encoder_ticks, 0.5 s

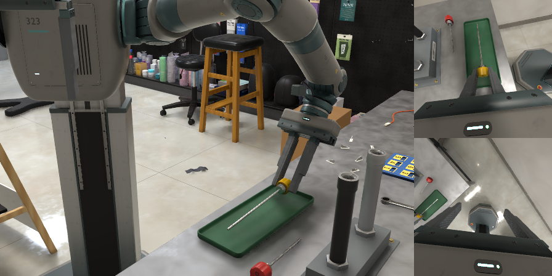R joints 113 2 -90 74 -68 97 -107, 596 90 326, 0 0 -100, 0 -100 0, 128. L joints 109 26 118 118 90 86 -3, 366 541 42, 43 -40 -81, -68 -73 0, 31. Torso joints 699. Camera 1237 353 506, -93 1 -37, 1 100 0
3338,2070,1020,2884,1278,3150,830,128,3285,2340,3393,3396,3067,3027,2019,31,699

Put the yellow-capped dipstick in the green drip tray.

3338,2069,1020,2884,1278,3150,830,128,3277,2344,3403,3390,3074,3024,2018,0,699
